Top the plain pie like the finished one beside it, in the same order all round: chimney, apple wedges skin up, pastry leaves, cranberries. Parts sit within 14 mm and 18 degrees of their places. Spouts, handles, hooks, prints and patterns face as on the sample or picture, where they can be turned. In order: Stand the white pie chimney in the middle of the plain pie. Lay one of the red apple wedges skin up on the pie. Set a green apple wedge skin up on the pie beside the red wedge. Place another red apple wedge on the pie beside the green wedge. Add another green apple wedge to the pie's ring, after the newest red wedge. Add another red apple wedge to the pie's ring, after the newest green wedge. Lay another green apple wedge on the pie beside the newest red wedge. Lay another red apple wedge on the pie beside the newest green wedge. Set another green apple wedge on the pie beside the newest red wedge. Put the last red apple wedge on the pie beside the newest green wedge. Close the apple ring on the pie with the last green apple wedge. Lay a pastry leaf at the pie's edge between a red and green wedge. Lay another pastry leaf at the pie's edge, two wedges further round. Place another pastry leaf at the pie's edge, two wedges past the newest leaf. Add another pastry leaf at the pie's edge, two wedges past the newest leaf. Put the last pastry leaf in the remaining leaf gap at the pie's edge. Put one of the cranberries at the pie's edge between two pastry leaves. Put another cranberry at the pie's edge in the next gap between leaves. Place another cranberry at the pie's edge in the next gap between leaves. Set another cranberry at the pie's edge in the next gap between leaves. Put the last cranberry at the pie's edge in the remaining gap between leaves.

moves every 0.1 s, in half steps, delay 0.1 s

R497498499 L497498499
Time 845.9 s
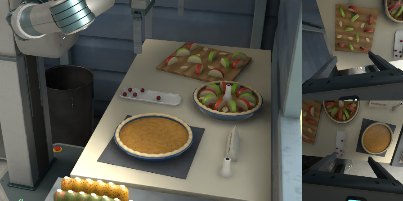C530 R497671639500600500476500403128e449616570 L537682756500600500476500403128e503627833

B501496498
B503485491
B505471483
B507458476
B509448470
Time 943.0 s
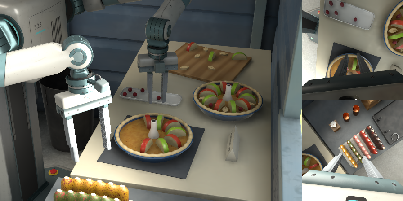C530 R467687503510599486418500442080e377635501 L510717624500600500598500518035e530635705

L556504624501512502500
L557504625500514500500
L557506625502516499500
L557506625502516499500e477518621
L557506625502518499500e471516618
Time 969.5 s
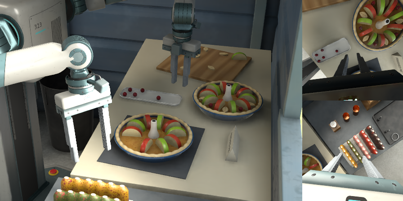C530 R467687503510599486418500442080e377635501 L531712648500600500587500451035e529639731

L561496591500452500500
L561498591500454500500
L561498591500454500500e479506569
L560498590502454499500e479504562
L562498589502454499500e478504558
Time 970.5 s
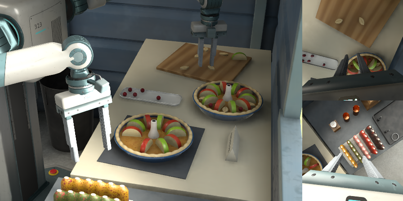C530 R467687503510599486418500442080e377635501 L558712687500600500598500520035e520642762

L559508588500454500500
L559512588502454499500
L561514587502454499500
L559514588502454499500
L559514588502454499500
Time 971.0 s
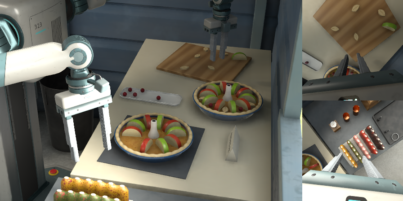C530 R467687503510599486418500442080e377635501 L571714706499600500585500552035e516645770

L559514588502454499500
L561514587501454497500e499504503
L561516587501454497500
L559516588501454497500
L559514588502454499500
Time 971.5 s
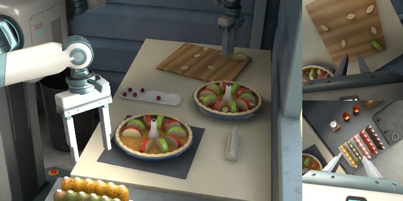C530 R467687503510599486418500442080e377635501 L583718723499600500565500576035e514647773

L558514586502454499500
L553514580502454499500
L549514573501454497500
L541512562501454497500
L534512552502454499500
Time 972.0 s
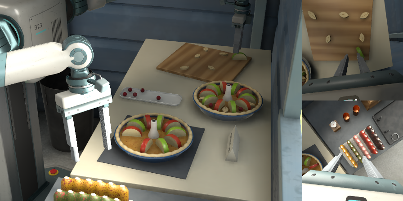C530 R467687503510599486418500442080e377635501 L597722742499600500531500595035e516649770

L524512537502454499500
L516510523502456499500
L506506513502468499500
L502502506
hold
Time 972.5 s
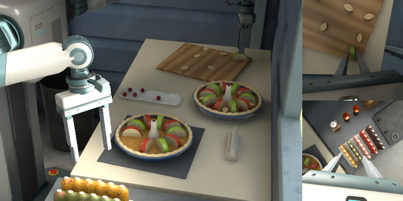C530 R467687503510599486418500442080e377635501 L602724749499600500501500600035e518651767

hold
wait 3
L496496498
hold
hold
hold
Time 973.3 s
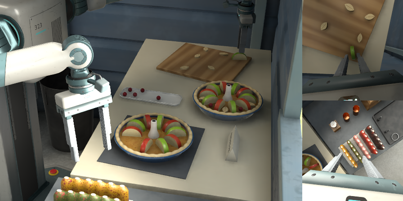C530 R467687503510599486418500442080e377635501 L602724749500600501500499600035e518651767

L493514500
L489530502
L491538504
L495534503
L496524501
L497512499
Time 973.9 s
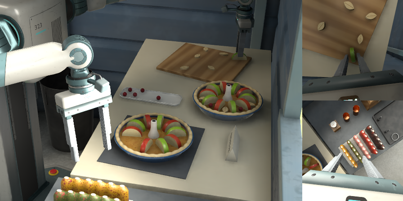C530 R467687504510599486418500442080e377635501 L601729749500600501500499600035e518654768

L497504499
hold
L498498501499500498480
hold
L497498499
